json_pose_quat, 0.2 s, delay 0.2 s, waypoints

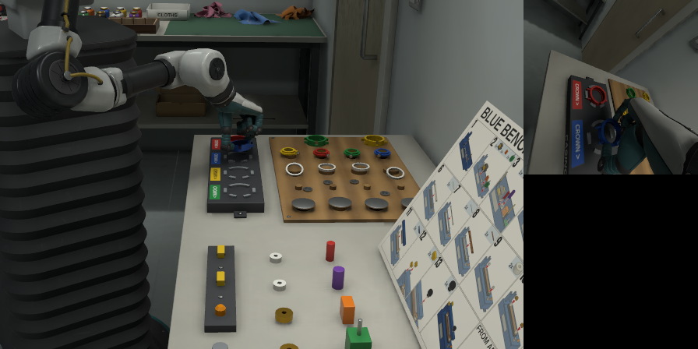R 286 -302 38, 6 -13 -99, 92 38 0, 27, tips 17 18 107, 16 76 108, 6 45 64, -10 42 58, -22 42 52. Base. Camera -411 -1452 551, 50 77 -39, 84 -54 2
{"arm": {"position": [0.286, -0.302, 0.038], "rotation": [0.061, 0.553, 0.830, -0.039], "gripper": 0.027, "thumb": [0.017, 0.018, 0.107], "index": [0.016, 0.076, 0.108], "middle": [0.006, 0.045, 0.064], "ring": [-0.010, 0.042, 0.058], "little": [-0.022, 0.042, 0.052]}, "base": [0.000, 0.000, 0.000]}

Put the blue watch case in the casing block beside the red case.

{"arm": {"position": [0.281, -0.303, 0.032], "rotation": [0.061, 0.554, 0.829, -0.042], "gripper": 0.012, "thumb": [0.017, 0.023, 0.106], "index": [0.017, 0.071, 0.107], "ring": [-0.010, 0.041, 0.058], "little": [-0.021, 0.042, 0.052]}, "base": [0.000, 0.000, 0.001]}
